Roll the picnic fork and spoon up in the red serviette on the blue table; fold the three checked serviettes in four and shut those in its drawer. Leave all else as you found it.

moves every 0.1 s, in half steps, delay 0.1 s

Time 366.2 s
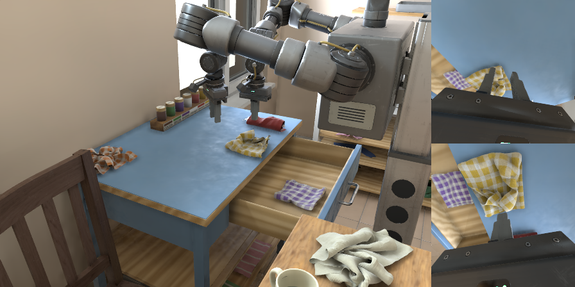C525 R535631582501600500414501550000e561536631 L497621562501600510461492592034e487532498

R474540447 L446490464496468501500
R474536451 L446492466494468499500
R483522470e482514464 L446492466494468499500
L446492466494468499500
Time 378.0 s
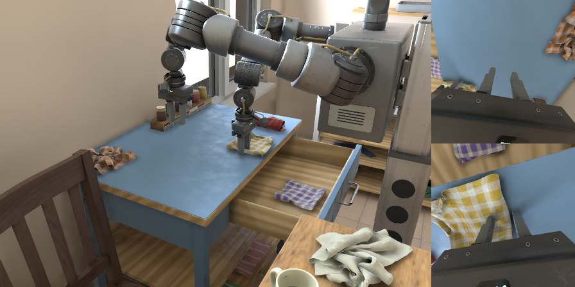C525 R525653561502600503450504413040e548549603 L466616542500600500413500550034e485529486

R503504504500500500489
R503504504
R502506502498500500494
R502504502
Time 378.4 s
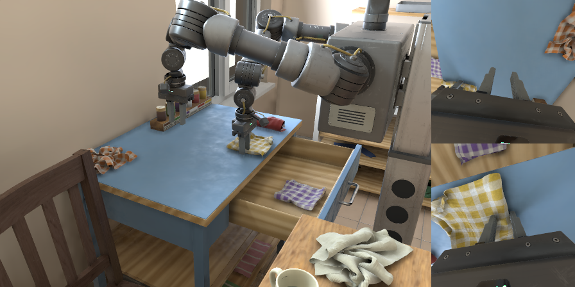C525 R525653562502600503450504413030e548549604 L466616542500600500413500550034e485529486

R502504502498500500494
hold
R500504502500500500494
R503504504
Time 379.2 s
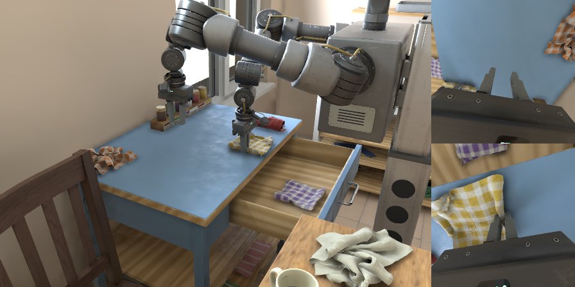C525 R526653562502600503450504413010e548548605 L466616542500600500413500550034e485530486

R503504506500500500495
hold
hold
hold
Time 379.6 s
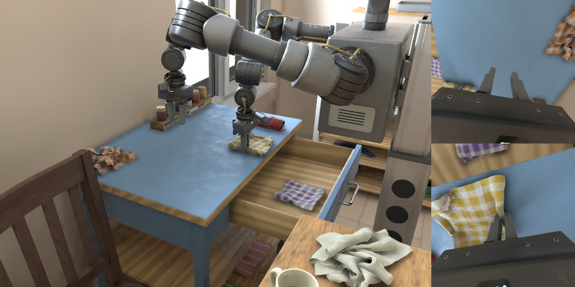C525 R526653563502600502450503413009e548548606 L466616542500600500413500550034e485530486

hold
R503506504
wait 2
R500502502
R503502504
R503502506502502500500
R503498504
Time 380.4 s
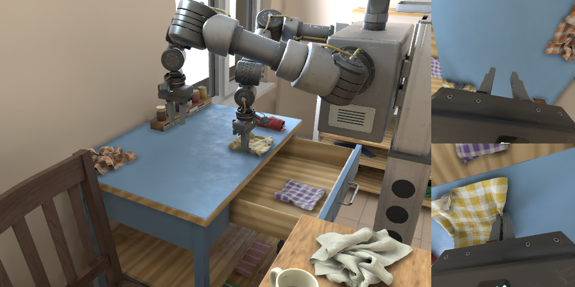C525 R526653563502600502450503413003e548548606 L466616542500600500413500550034e485530486

R505484503502500500500
R505472505
R503466506
R503464504
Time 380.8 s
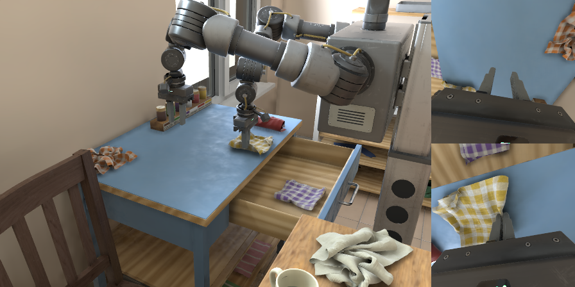C525 R527649564502600504450504414003e549546606 L466616542500600500413500550034e485529486

R503456506
R505450505498500500500
R503446506
R503444506496500501500
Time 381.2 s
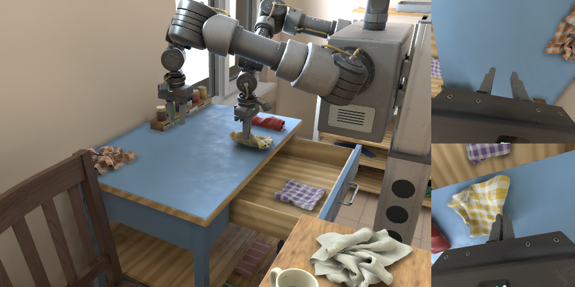C525 R527640565501600503450503414003e551539609 L466616542500600500413500550034e485529486

R505446505496500501500
R505446505
R509448505498506500500e520454509
R513446504500510500500e520456511
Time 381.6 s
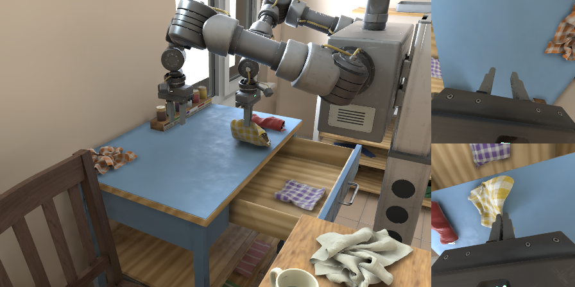C525 R528628566501600501449501414003e554531613 L466616542500600500413500550034e485529486

R515446504500512500500e520462511
R517446503500512500500
R515446504500512500500
R515450504500512500500
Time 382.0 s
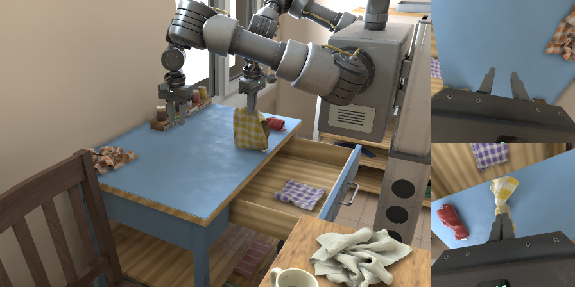C525 R531616567500600501442501419003e559522615 L466616542500600500413500550034e485530486

R509470503500508500500
R504490501
hold
hold
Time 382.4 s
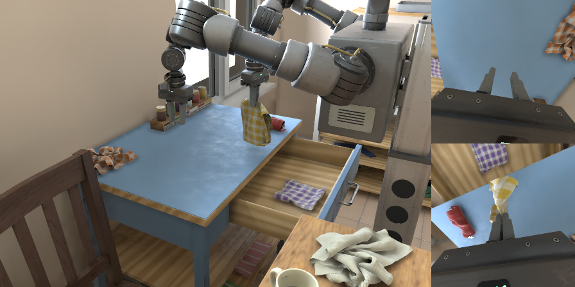C525 R533611567500600501438500422003e562517617 L466616542500600500413500550034e485530486

hold
R500500500
hold
hold
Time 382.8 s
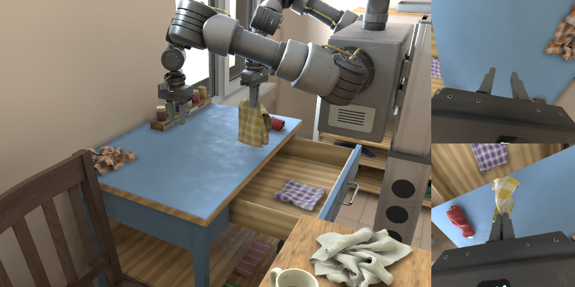C525 R533611568500600501438501422003e562517616 L466616542500600500413500550034e485530486

hold
hold
hold
hold
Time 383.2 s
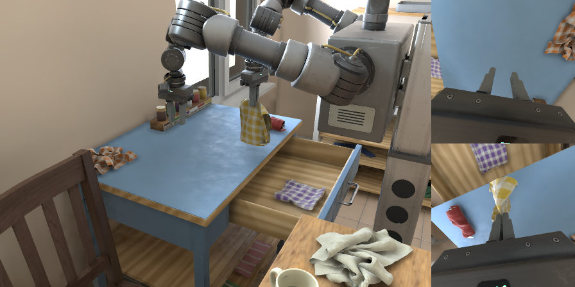C525 R533611568500600501438501421003e562517616 L466616542500600500413500550034e485530486

hold
hold
hold
hold
